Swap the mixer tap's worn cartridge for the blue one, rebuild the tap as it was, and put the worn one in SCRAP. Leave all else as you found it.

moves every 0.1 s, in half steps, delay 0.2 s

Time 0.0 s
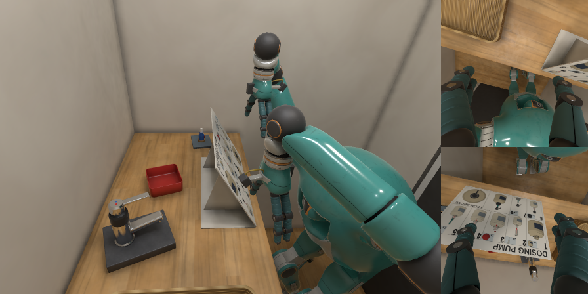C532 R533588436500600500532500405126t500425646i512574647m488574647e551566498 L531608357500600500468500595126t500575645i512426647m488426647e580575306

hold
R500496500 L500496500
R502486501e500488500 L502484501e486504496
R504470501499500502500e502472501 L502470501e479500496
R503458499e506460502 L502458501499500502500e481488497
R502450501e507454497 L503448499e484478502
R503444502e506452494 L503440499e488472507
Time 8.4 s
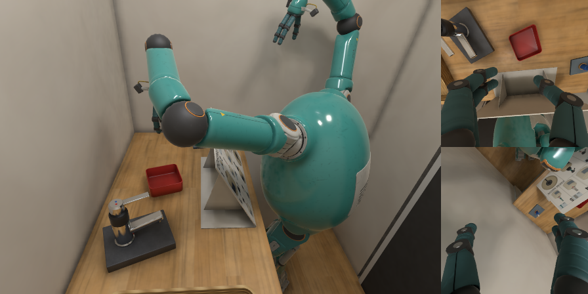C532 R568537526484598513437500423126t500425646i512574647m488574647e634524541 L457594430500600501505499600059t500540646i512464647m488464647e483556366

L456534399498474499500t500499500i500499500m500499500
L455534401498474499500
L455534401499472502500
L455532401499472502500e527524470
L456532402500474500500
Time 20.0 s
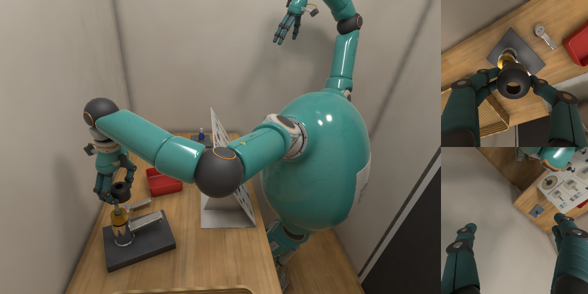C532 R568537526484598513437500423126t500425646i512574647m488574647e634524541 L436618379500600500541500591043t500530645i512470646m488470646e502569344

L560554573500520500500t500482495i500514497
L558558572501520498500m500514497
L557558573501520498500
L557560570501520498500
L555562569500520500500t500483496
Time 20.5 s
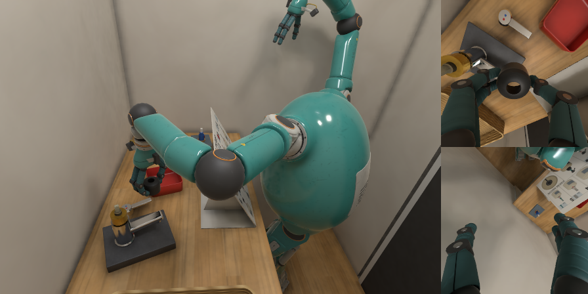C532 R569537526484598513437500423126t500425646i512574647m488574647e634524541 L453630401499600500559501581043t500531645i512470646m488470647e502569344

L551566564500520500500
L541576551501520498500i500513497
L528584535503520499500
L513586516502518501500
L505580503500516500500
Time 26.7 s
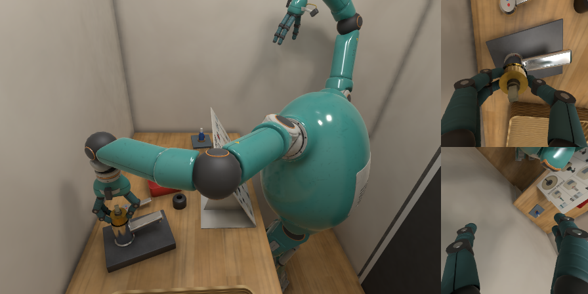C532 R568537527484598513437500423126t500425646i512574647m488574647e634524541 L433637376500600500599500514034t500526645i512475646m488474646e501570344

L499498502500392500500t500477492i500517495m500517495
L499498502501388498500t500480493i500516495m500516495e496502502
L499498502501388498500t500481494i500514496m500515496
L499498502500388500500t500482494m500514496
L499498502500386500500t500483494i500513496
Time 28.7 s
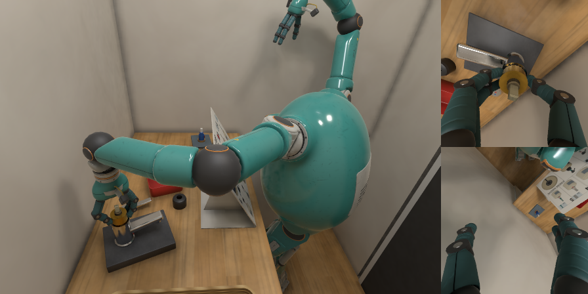C532 R569537526484598513437500423126t500425646i512574647m488574647e634524541 L433637375500600500435500424036t500527645i512474647m488473646e500568345

L499498502500402500500t500496499i500503499m500503499
L499500502500428500500t500501500i500499500m500499500
L497500501500498500500t500502500i500498500m500498500
L497500501500570500500t500502500i500497500m500496500e498506499
L497500501502604501500t500503500i500496500m500495500
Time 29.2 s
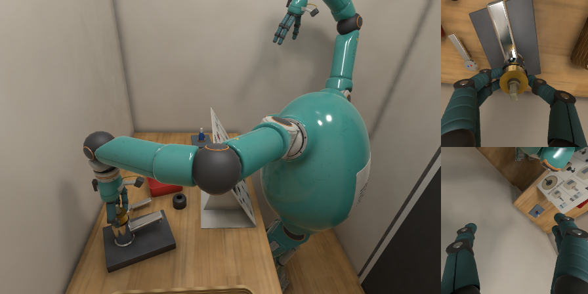C532 R569537526484598513437500423126t500425646i512574647m488574647e634524541 L433637375500600500519500402038t500528646i512473647m488473646e500567345

L498500499500612500500m500497500
L500502500500614500500m500499500
L499500502500612500500t500501500
L499500502499612502500t500501500i500499500e501506498
L500500500499612502500
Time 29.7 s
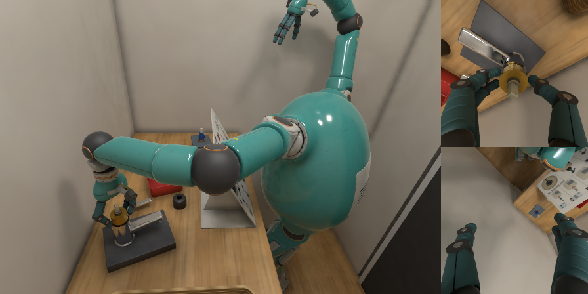C532 R568537526484598513437500423126t500425646i512574647m488574647e634524541 L432637375500600500439500421046t500532646i512469647m488468646e500568345

L500500500500612500500
L500500500500612500500
L501500503500614500500
L501500503500612500500e501506498
L502500501500612500500
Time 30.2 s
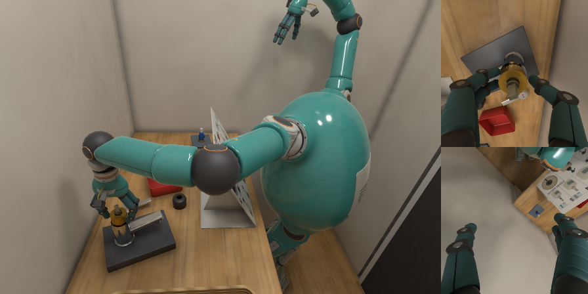C532 R568537526484598513437500423126t500425646i512574647m488574647e634524541 L432637375500600500401500513047t500533646i512468647m488468646e500568345

L500500500500614500500
L500500500500612500500
L502500501502612501500e502504497
L502500501502612501500
L502500501499612502500
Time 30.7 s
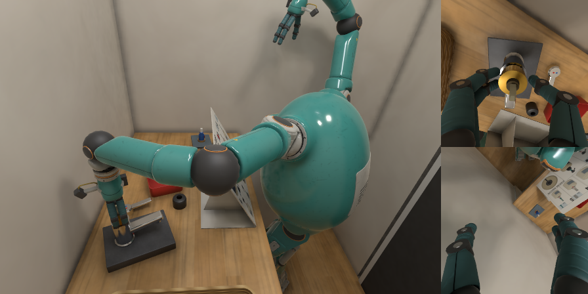C532 R568537526484598513437500423126t500425646i512574647m488574647e634524541 L432637376500600500461500592047t500533646i512468647m488468646e500568345

L503500499499612502500
L501498498500612500500e502506497
L501500498500612500500
L500500500500610500500t500496500i500504500m500504500
L501502498500598500500t500495500i500505500
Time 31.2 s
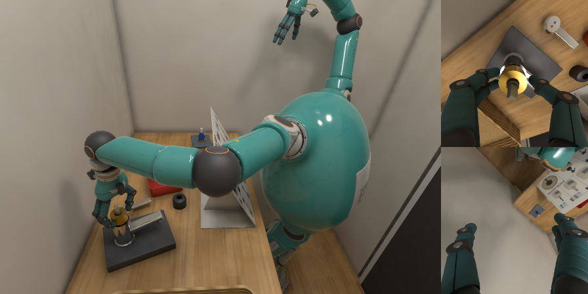C532 R568537527484598513437500423126t500425646i512574647m488574647e634524541 L433637376500600500560500580047t500533646i512468647m488468646e500569345

L500500500500580500500t500495500i500505500m500505500
L501500498500548500500t500495500i500505500m500504500e501508498
Lt500499500i500505500m500499500
Lt500496499i500503499m500502500
Lt500490497i500507498m500507498
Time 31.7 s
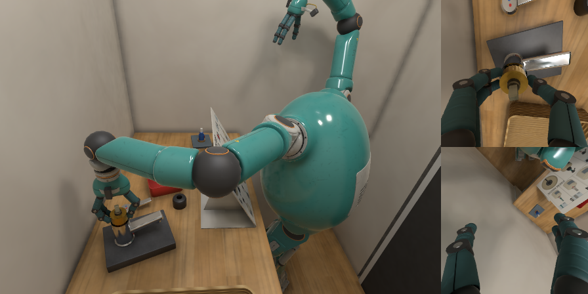C532 R568537527484598513437500423126t500425646i512574647m488574647e634524541 L433637376500600500599500516039t500529646i512472647m488472646e500569344

L500500500t500485495i500511497m500512497
Lt500488497i500509498m500509498
L500500500500476500500t500488497i500509498m500509498
L499498502500432500500t500487496i500510497m500510498
L499498502500398500500t500486496
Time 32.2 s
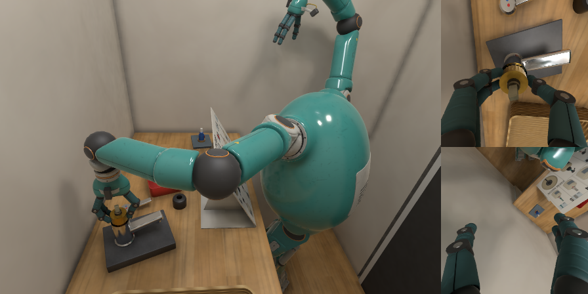C532 R568537526484598513437500423126t500425646i512574647m488574647e634524541 L433637375500600500599500516037t500527645i512474647m488473646e500570344

L499498502500388500500i500511497m500511498
L499498502500388500500e497502501
L499500502500388500500m500511497
L499498502500388500500
L499498502500388500500
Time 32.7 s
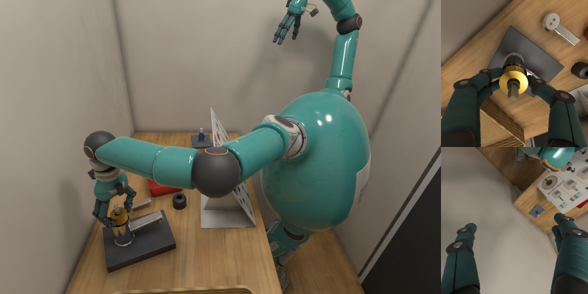C532 R568537526484598513437500423126t500425646i512574647m488574647e634524541 L433637376500600500546500589036t500527645i512474646m488473647e500569345

L499500502500386500500
L499498502500388500500t500484495i500513497m500513497e497504501
L499498502502388501500
L499498502502386501500
L500498500500386500500i500514496
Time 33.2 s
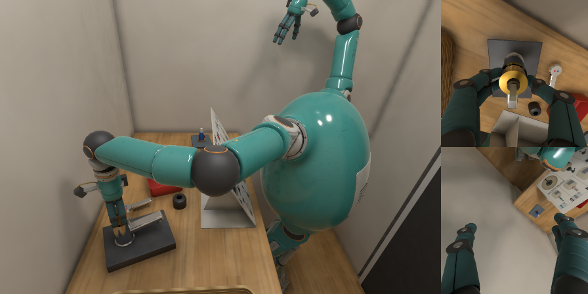C532 R568537526484598513437500423126t500425646i512574647m488574647e634524541 L432637375500600499456501590036t500527645i512474646m488473646e500568345

L500500500501388498500
L499500502500388500500e500502500
L499498502500386500500
L500498500500388500500
L500498500500388500500
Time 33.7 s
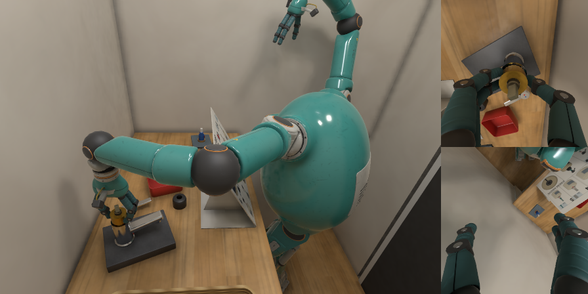C532 R568537526484598513437500423126t500425646i512574647m488574647e634524541 L432637375500600499400500497036t500526645i512473647m488473646e500568345

L499498502500388500500e501502498
L499498502502386501500
L499498502502386501500
L501500503500388500500
L499500502500396500500t500492498i500507499m500507499
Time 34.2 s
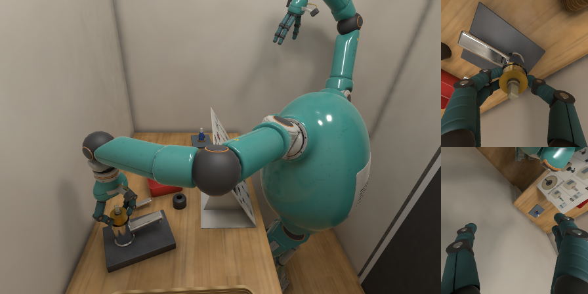C532 R569537526484598513437500423126t500425646i512574647m488574647e634524541 L433637375500600500443500418036t500526645i512474647m488473646e500568345

L499498502500408500500t500499500i500500501m500500501e500504500
L499498502500460500500t500501500i500498500m500498500
L499500502500538500500t500502500i500497500m500497500
L500500500500594500500t500503499i500496499m500496499
L498500499500612500500i500496500
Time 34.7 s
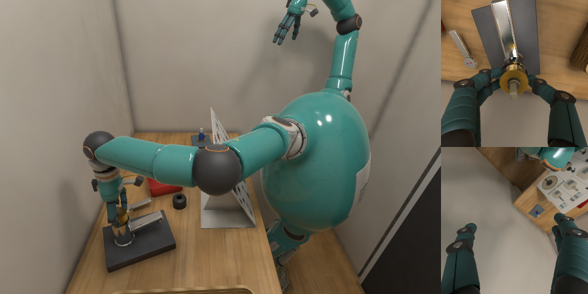C532 R568537526484598513437500423126t500425646i512574647m488574647e634524541 L433636375500600500515500401040t500529646i512472647m488472647e500568345

L497500501500612500500t500502500
L497500501500612500500t500502500e498506499
L499500502499612502500m500499500
L500500500499612502500t500501500
L500502500500612500500
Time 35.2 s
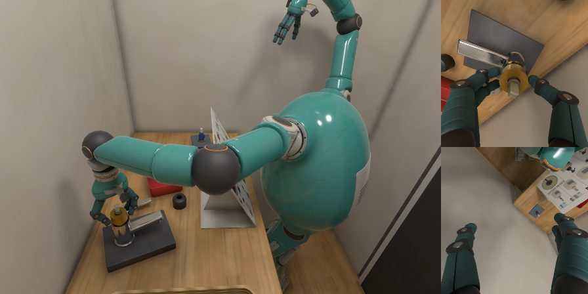C532 R568537526484598513437500423126t500425646i512574647m488574647e634524541 L432636375500600500424500436047t500532645i512468647m488469646e500568345

L499500502500614500500
L501500503500612500500e501504498
L502500501500612500500
L500500500500612500500
L500500500499612502500e501506498
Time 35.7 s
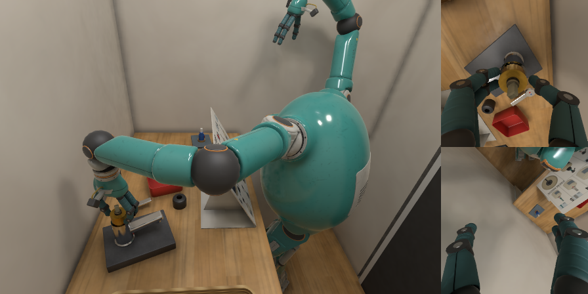C532 R568537527484598513437500423126t500425646i512574647m488574647e634524541 L432637376500600500403500523047t500533645i512468647m488468646e500568345

L502500501499614502500
L502500501500614500500
L502500501500612500500
L502500501500612500500
L501500498500612500500e502506497
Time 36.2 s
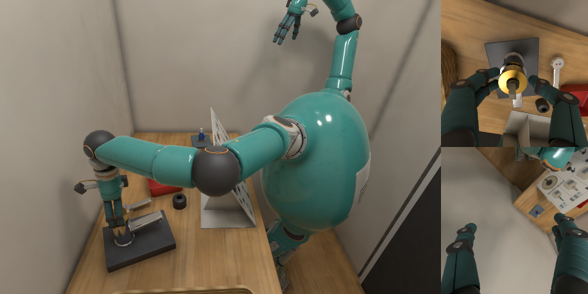C532 R568537526484598513437500423126t500425646i512574647m488574647e634524541 L432636376500600500471500596047t500533645i512468647m488468646e500569345

L501500498500612500500
L501500498502614501500
L503500499500612500500
L500500500500604500500t500495500i500506499m500504500e501506498
L500500500500592500500
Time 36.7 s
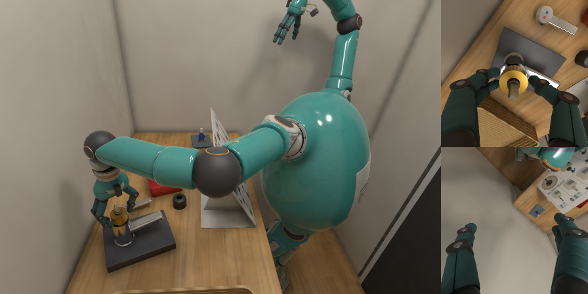C532 R568537526484598513437500423126t500425646i512574647m488574647e634524541 L433637376500600500568500573047t500533645i512468647m488468646e500569345

L501500498500564500500i500505500m500504500
L501500498500530500500t500496500i500504500m500504500
Lt500500501i500499500m500499500
Lt500494499i500505499m500504500
Lt500488496i500509497m500508498
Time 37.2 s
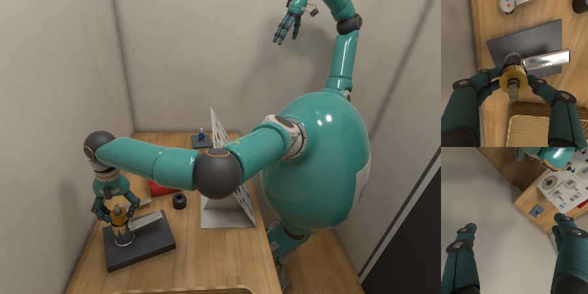C532 R568537526484598513437500423126t500425646i512574647m488574647e634524541 L433636375500600500599500513039t500528646i512472647m488472646e501570344

L499500502500474500500t500483494i500513496m500512497
L499500502500430500500
L499498502500400500500t500484495i500513497m500512497
L499498502500390500500e497502501
L499500502500388500500
L499498502500388500500
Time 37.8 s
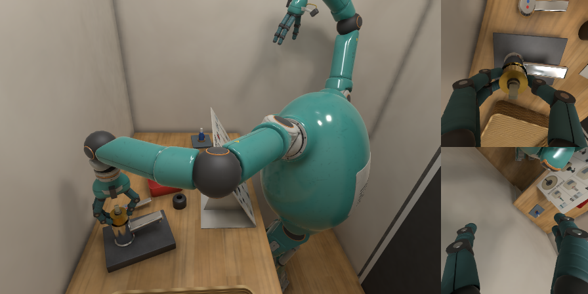C532 R568537526484598513437500423126t500425646i512574647m488574647e634524541 L433637375500600500589500545036t500527645i512474646m488473646e500569345

L499498502500386500500
L499500502500386500500e500502500
L499500502500386500500
L498498499501386498500
L498498499503388499500
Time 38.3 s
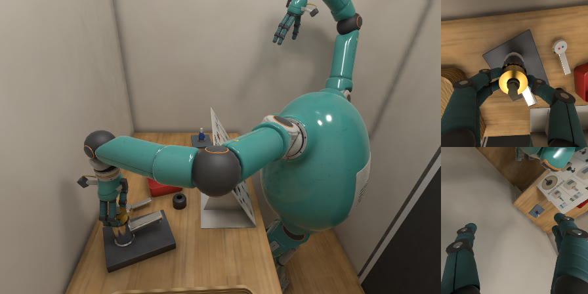C532 R568537526484598513437500423126t500425646i512574647m488574647e634524541 L433637376500600500507500600036t500526645i512473646m488473646e500569345

L500500500500388500500e501502498
L500498500500388500500
L500498500500388500500
L500500500500388500500
L500500500500388500500
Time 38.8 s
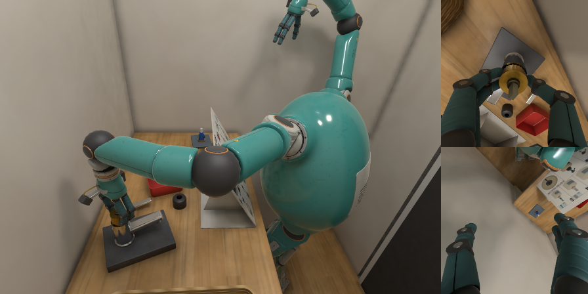C532 R568537526484598513437500423126t500425646i512574647m488574647e634524541 L432636375500600500412500547036t500526645i512473646m488473646e500569345

L500498500500386500500e497504501
L500498500500386500500
L500500500500388500500
L502498501500386500500
L502498501500386500500
